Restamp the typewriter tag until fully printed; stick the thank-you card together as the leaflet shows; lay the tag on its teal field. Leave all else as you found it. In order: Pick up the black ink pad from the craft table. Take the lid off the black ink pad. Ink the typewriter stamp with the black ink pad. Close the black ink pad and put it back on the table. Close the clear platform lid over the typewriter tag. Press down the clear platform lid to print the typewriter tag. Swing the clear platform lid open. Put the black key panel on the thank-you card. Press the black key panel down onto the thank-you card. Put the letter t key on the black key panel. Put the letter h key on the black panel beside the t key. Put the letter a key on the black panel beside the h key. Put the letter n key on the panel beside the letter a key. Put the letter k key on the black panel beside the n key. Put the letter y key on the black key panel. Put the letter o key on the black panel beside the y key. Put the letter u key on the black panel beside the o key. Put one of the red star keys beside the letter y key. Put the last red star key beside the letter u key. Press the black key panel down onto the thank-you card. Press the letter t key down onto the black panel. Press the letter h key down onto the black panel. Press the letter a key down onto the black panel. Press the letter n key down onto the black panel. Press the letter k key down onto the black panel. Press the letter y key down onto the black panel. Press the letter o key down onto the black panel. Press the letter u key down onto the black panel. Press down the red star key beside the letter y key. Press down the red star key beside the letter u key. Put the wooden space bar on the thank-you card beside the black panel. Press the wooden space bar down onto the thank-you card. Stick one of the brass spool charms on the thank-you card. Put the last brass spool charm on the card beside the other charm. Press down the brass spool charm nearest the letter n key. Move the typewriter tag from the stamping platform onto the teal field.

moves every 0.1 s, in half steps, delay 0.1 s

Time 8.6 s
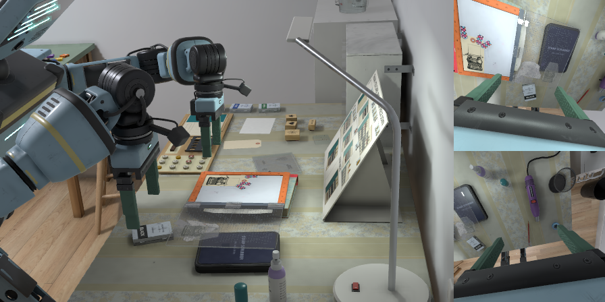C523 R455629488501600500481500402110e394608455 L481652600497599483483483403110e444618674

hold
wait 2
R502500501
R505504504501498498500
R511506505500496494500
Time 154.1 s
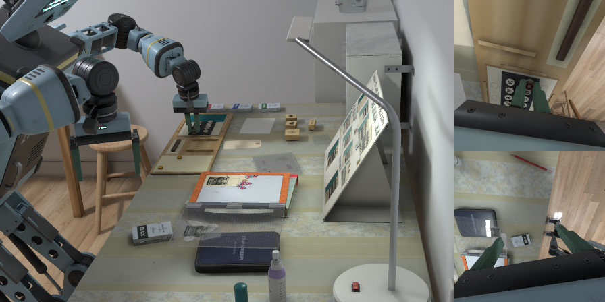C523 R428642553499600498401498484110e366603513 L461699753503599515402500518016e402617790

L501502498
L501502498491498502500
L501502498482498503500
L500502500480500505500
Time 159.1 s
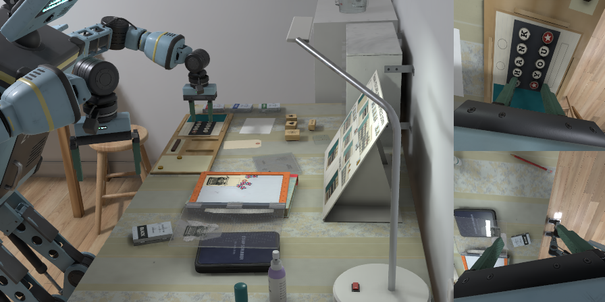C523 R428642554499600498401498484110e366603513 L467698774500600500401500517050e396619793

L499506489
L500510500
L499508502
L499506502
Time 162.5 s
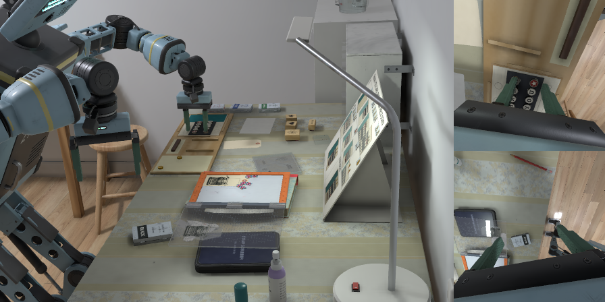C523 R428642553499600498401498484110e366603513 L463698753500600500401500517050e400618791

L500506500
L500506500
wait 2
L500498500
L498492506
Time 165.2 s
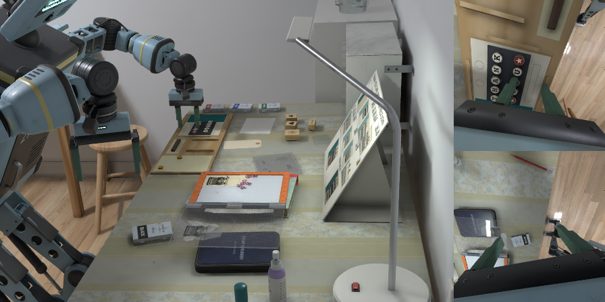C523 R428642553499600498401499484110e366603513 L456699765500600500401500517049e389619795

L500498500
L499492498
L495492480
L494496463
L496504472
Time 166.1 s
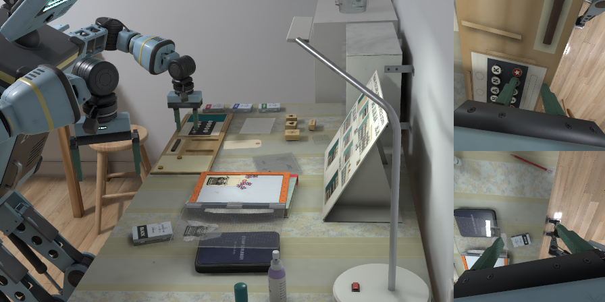C523 R428642553499600498401498484110e366603513 L455699759500600500401500517050e390619795

hold
hold
L499498502
L500492506
L506492531
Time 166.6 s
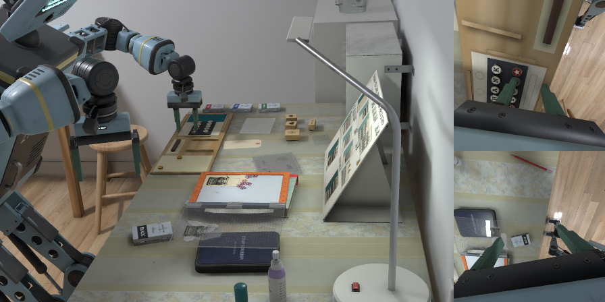C523 R428643553499600498401498484110e366603513 L455698760500600500401500517050e390619795

L509496561
L512500574
L513502570
L509504542
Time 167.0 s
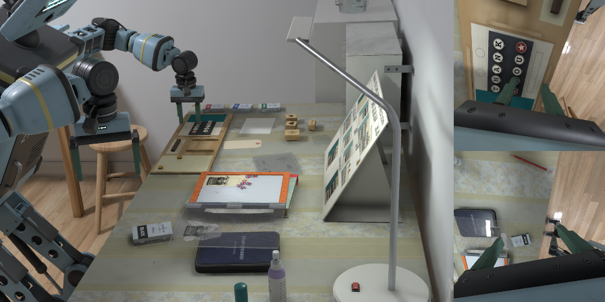C523 R428642553499600498401498484110e366603513 L457698772500600500401500517050e387620796

L504508516
L502508501
L500508500
hold
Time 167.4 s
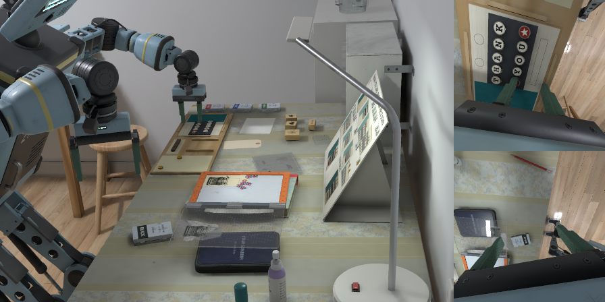C523 R428642553499600498401498484110e366603513 L458699776500600500401500517049e387620796

hold
L498500499
L499494496
L495492474
L490494447
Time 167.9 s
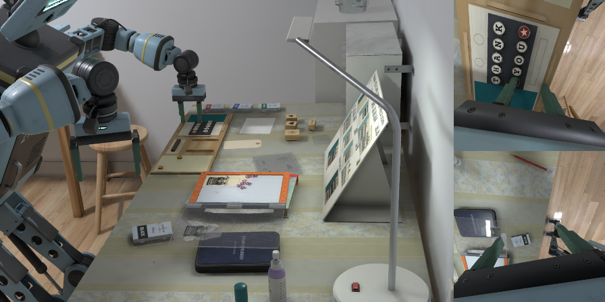C523 R428643553499600498401498484110e366603513 L458698776500600500401500517050e386620796

L488498428
L486500419
L488500428
L489500445
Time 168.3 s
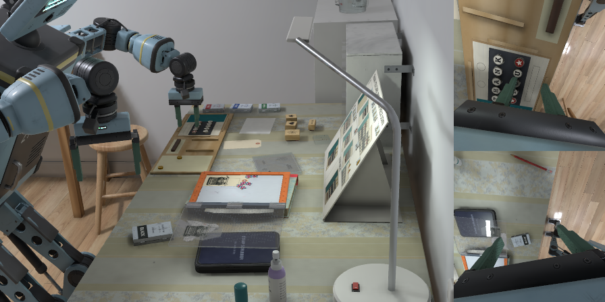C523 R428642553499600498401498484110e366603513 L455698761500600500401500517050e389620795

L494504469
L499508489
L500510500
L499508502
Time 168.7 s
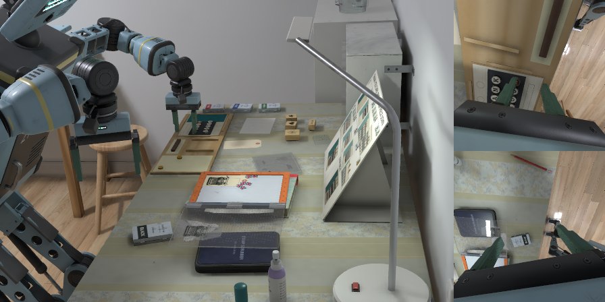C523 R428642553499600498401498484110e366603513 L454698754500600500401500517050e392620794

L499506502
hold
hold
L499498502
L499490502
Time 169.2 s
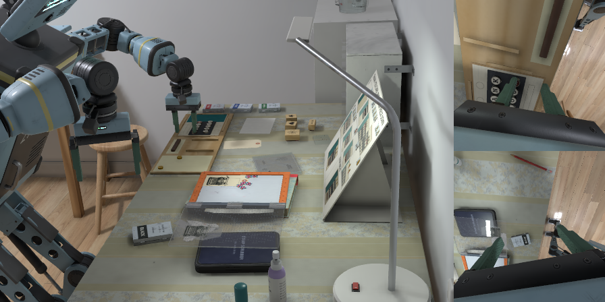C523 R428642553499600498401498484110e366603513 L454699754500600500401500517050e392620794

L499490502
hold
hold
hold
L500486494500494500540
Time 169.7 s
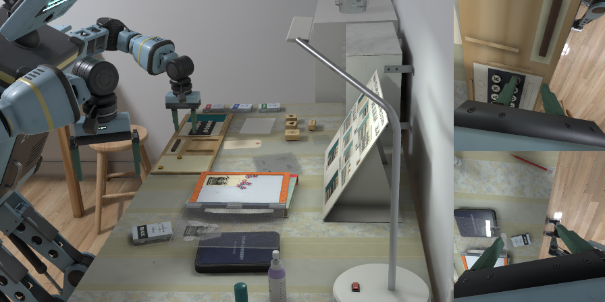C523 R428642553499600498401498484110e366603513 L454697754500600500401500517050e391620794

L498474487500486500540
L494476477500466500540
L494486471500446500531
L492494469500436500500
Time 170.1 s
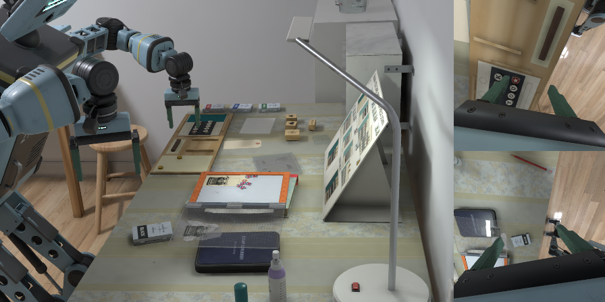C523 R428642553499600498401498484110e366603513 L453693751500600500400500504087e391619794

L491498468500436500500e515492498
L491500468502436501500
L492500469502434501500
L490502470500436500500
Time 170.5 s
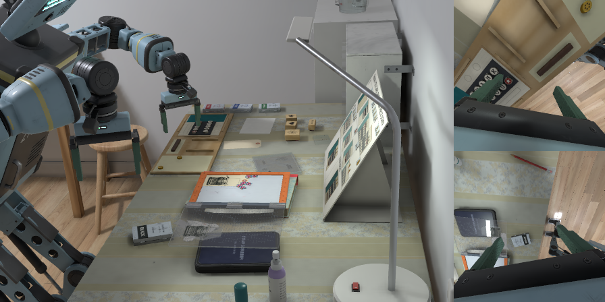C523 R428642553499600498401498484110e366603513 L451692744500600500410500456103e394618793

L492500471501436498500
L492500469500436500500
L492502469500434500500
L491504466500436500500
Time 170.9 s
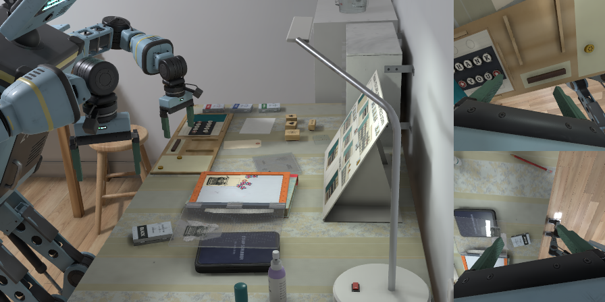C523 R428642553499600498401498484110e366603513 L449693737500600500441500419103e398618792

L490506464500440500500e524494490
L491512466500458500500
L494516471500480500500
L494514484
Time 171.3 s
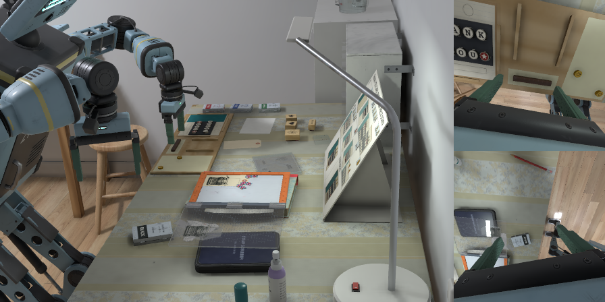C523 R428642553499600498401498484110e366603513 L448694730500600500479500402103e403618789

hold
hold
hold
hold
hold
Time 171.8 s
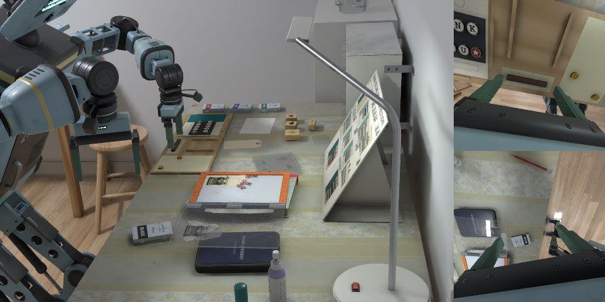C523 R428642553499600498401498484110e366603513 L447696727500600500482500402103e405618788

hold
L500512506500498500500
L500522508
L500522506500498500500
L501514502
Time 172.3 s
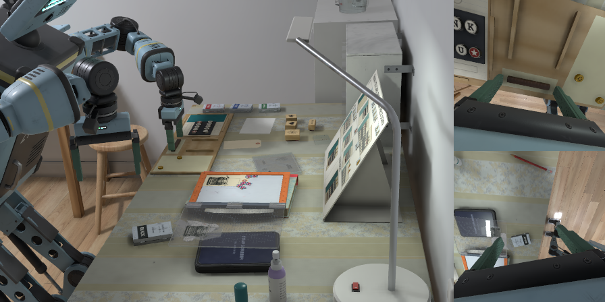C523 R428642553499600498401498484110e366603513 L447699729499600500483500401103e404619788

L500506500
hold
hold
L500500500500500500482
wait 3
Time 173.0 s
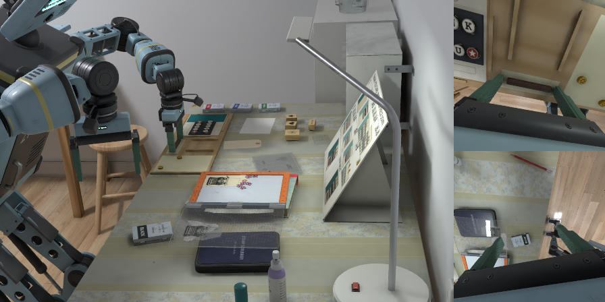C523 R428642553499600498401498484110e366603513 L447700729500600500483500401103e405619788

hold
hold
hold
hold
L499492502
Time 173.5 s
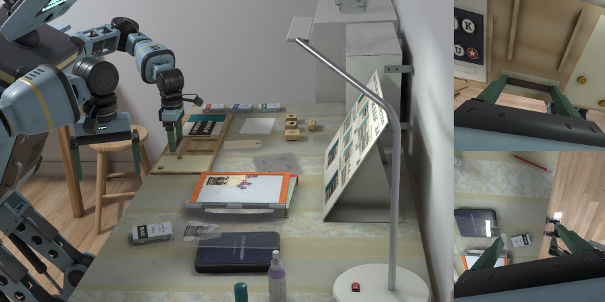C523 R428642553499600498401498484110e366603513 L447700729500600500483500401089e405619788

L500476506
L506470529
L514476565
L520486589
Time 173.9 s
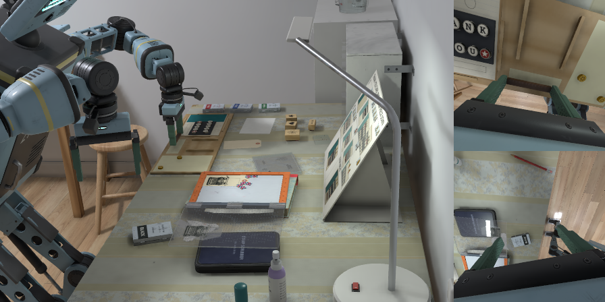C523 R428643553499600498401498484110e366603513 L448696733500600500483500401089e402619790

L521496598
L523502598
L521506598
L518510580
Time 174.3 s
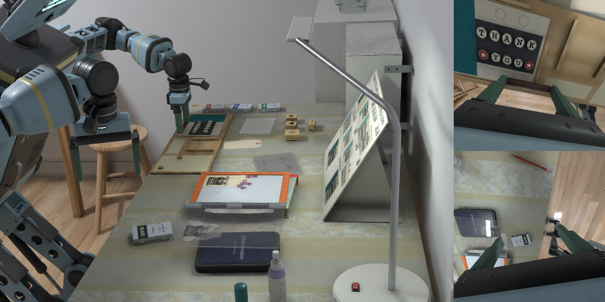C523 R428642553499600498401498484110e366603513 L453695755499600500483500401089e390619795

L511516553
L505516526
hold
hold
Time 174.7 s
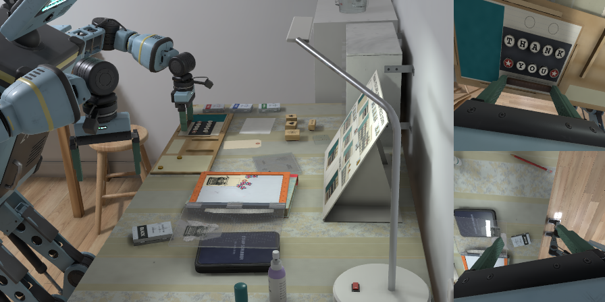C523 R428642553499600498401498484110e366603513 L455698765500600500483500401089e387619795

hold
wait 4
L501504504
L500510508500502500500
L500512506
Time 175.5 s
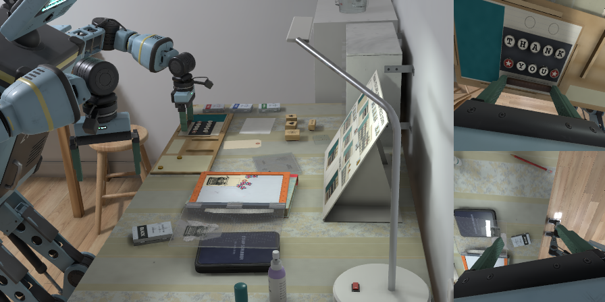C523 R428642553499600498401498484110e366603513 L455698765500600500483500401089e387619795

L499510502
L500506500
hold
hold
